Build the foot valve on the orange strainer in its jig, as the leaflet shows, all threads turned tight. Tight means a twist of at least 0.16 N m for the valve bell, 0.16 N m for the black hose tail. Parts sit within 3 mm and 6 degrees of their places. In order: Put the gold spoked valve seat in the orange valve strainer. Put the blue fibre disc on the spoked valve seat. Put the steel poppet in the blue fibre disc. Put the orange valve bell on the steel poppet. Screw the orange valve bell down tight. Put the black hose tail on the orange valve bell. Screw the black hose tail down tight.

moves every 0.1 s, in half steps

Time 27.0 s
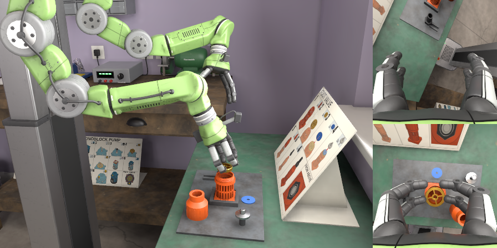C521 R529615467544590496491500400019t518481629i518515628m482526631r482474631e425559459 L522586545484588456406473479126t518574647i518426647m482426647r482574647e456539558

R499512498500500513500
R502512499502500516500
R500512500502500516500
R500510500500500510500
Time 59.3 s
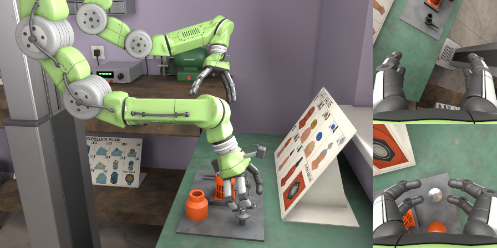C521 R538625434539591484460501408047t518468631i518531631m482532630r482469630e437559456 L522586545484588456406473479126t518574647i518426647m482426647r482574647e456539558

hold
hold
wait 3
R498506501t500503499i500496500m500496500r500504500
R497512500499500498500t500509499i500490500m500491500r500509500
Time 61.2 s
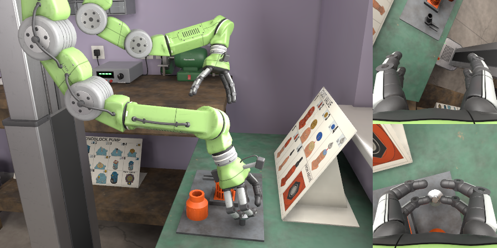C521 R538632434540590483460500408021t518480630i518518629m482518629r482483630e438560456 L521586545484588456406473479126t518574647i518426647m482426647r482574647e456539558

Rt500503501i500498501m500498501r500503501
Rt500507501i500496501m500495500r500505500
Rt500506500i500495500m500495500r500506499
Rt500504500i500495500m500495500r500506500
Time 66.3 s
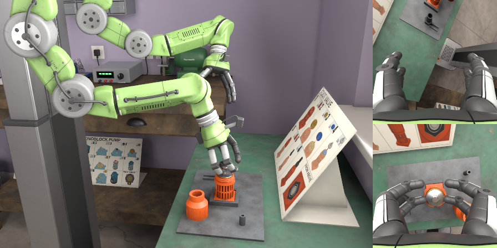C521 R529618466541590489474500404035t518474630i518525631m482525631r482475631e428559459 L522586545484588456406473479126t518574647i518426647m482426647r482574647e456539558

R497492500
R497462500500502500500
R495432496501510502500
R475438484506542511500
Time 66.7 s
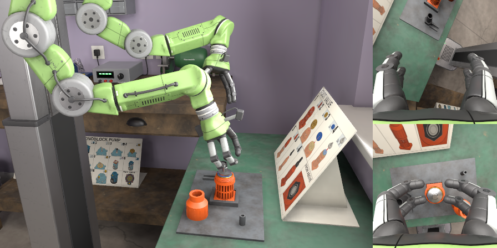C521 R529610465540591488471500404035t518474630i518525631m482525631r482475631e428558459 L522586545484588456406473479126t518574647i518426647m482426647r482574647e456539558

R453460468509576518500
R437480457513592520500
R430494451516594518500
R432510451519594515500
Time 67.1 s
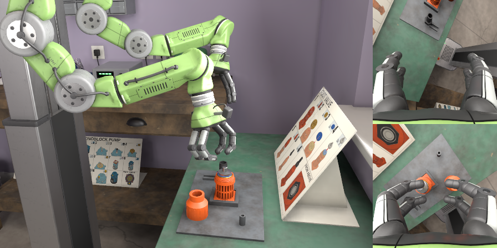C521 R516605457518596480420502439035t518474630i518525631m482525631r482475631e429556459 L522586545484588456406473479126t518574647i518426647m482426647r482574647e456539558

R439524456521594514500
R453540465523594510500
R465554474524594505500
R477564483521586501500
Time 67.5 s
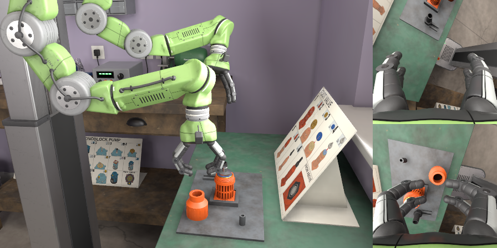C521 R505614449500600492400501506035t518474630i518525631m482525631r482475631e428558458 L521586545484588456406473479126t518574647i518426647m482426647r482574647e456539558

R487564490518572497500
R494538495510544497500
R496512498
hold
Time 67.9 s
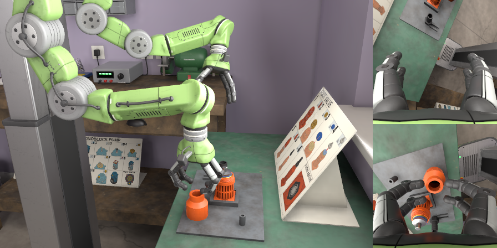C521 R504623448500600501409499541035t518474630i518525631m482525631r482475631e427560458 L522586545484588456406473479126t518574647i518426647m482426647r482574647e456539558

hold
R498516501499500498500
R501532502
R500534503
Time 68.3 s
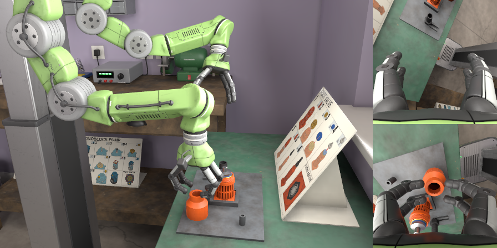C521 R504625448500600500409500541035t518474630i518525631m482525631r482475631e427560458 L521586545484588456406473479126t518574647i518426647m482426647r482574647e456539558

R498526501499500498500
R500512500
R497502500
hold
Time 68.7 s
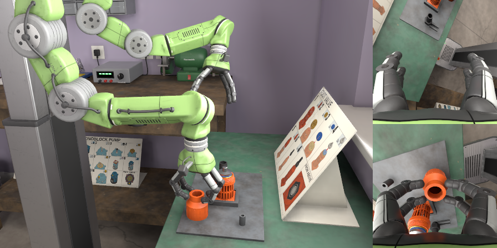C521 R504630449500600500409500541035t518474630i518525631m482525631r482475631e427561458 L522586545484588456406473479126t518574647i518426647m482426647r482574647e456539558

R497500500
Rt500504500i500497500m500497500r500503500
Rt500506500i500495500m500495500r500505500
Ri500495500m500495500
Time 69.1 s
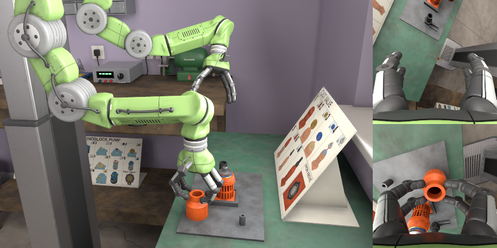C521 R504630448501600500409501541029t518478630i518523631m482523631r482477630e427561458 L521586545484588456406473479126t518574647i518426647m482426647r482574647e456539558

Ri500495500m500495500r500505500
Rt500502500i500495500m500495500r500505500
Rt500498500i500499500m500499500r500501500
Rt500500499i500496498m500496498r500504498
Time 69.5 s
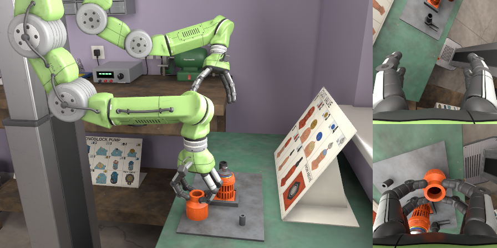C521 R504630448501600500409501541024t518480631i518520631m482518631r482481631e427561458 L521586545484588456406473479126t518574647i518426647m482426647r482574647e456539558

Rt500503498i500492496m500493496r500507496
Rt500505497i500490495m500491495r500509495
R497492500
R497482500500494500500
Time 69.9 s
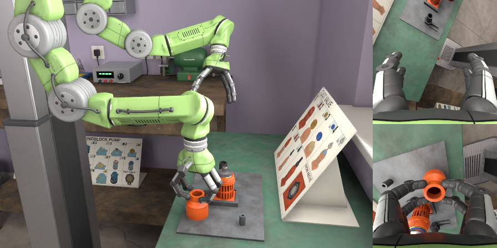C521 R504630448501600500409501541023t518480630i518519630m482518630r482481630e427561458 L522586545484588456406473479126t518574647i518426647m482426647r482574647e456539558

R500462500500462500500
R501440502500428500500
R502432503500410500500i500490495r500510495
R505432506498406501500t500506497i500489494m500490495r500511494
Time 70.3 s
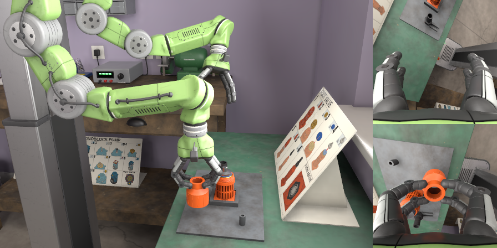C521 R504620449501600500400501505022t518480630i518519630m482517630r482482630e427559458 L522586545484588456406473479126t518574647i518426647m482426647r482574647e456539558

R510436510498404501500t500507497i500488494m500489495r500512494
R513440513500404503500i500487493m500488494r500513493
R516448518501404502500
R521454521500404500500t500507496
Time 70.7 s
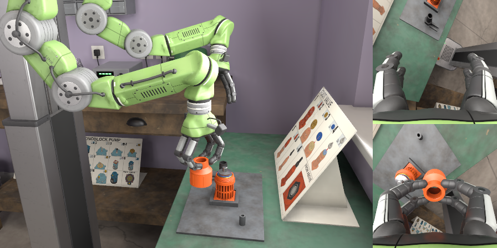C521 R507605452500600500428500430022t519480630i518518630m482517630r482481630e431554458 L522586545484588456406473479126t518574647i518426647m482426647r482574647e456539558

R529464528500404500500
R538476536500402500500
R547488545500404500500
R551496547500404500500
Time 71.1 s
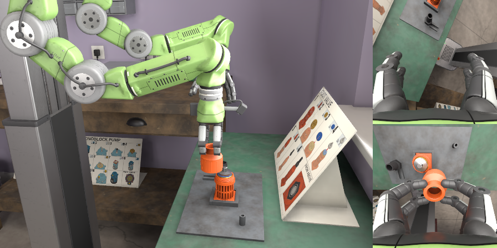C521 R516600459500600500494500400022t519480630i518519630m482517630r482481630e439549459 L521586545484588456406473479126t518574647i518426647m482426647r482574647e456539558

R546506543500408500500
R538510536502418499500
R520506520502450499500
R504500505
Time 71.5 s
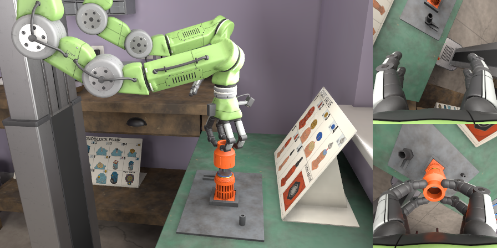C521 R524602467500600499548500412022t519480630i518519630m482517630r482481630e448547460 L522586545484588456406473479126t518574647i518426647m482426647r482574647e456539558

Rt500505497i500489494m500491495r500511494
Rt500504498i500491496m500493497r500509496
hold
hold
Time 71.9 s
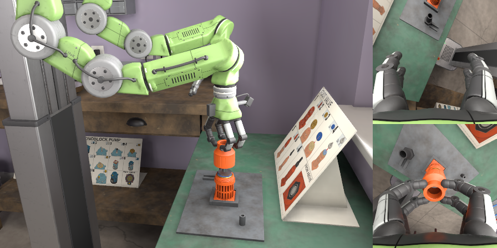C521 R524602467500600500549500413022t519480629i518518630m482517630r482481630e447547460 L521586545484588456406473479126t518574647i518426647m482426647r482574647e456539558

R500512500e502496499 Le503502500
R500526500
R499530498i500490495m500492496r500510495
R499528498t500505497i500489494m500491495r500511494
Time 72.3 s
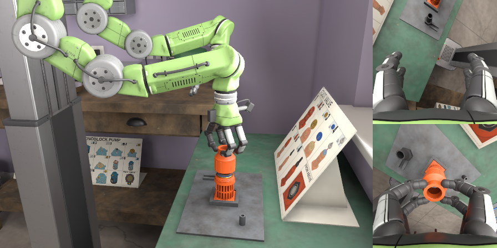C521 R524606467500600500549500413022t519480629i518518630m482517630r482481630e447547460 L522586545484588456406473479126t518574647i518426647m482426647r482574647e456540558

R499524498t500504498i500490495m500492496r500510495
R497522500i500491495m500493496r500509495
R497512500
Rr500509496
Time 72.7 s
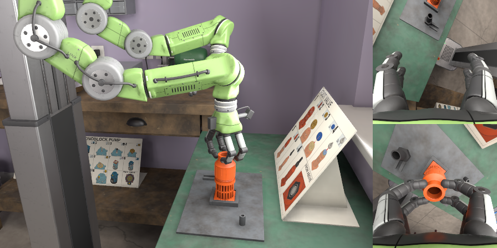C521 R525611467500600500549500413022t519480629i518518630m482517629r482481630e447549460 L521586545484588456406473479126t518574647i518426647m482426647r482574647e456540558

Rt499505498i500490495m500491496r500511495
Ri500488494m500490495r500512494
R497502500500508500500t500507497i500487493m500489494r500513493
R497502500500548500500
